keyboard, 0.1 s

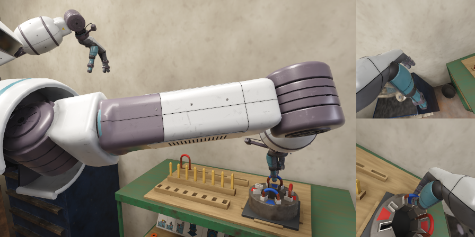R 395 450 925, 4 100 6, 58 -8 81, 0, tips 22 47 153, 24 72 154, 9 55 82. L -414 -10 1265, 0 100 0, -30 0 -95, 119, tips 21 14 152, 30 -130 154, 6 -130 154. Base. Camera 582, -1 20 98, 100 3 0

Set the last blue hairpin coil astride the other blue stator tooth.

R> thumb 0 -3 0 index -1 3 0
